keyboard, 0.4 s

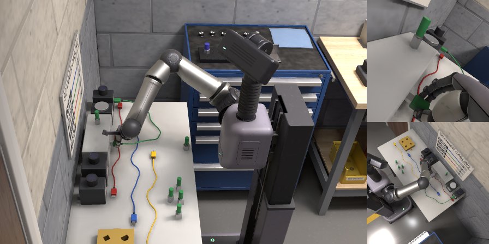R -203 1259 1361, -30 95 1, -2 -2 100, 15, tips 12 26 104, 20 52 105, 6 53 105, -8 36 47. Base. Camera 1311, 3 64 77, 100 -5 0

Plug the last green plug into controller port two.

> a2 s1 x15 thumb 2 5 -3 index 0 -2 -1 middle 0 -3 -1
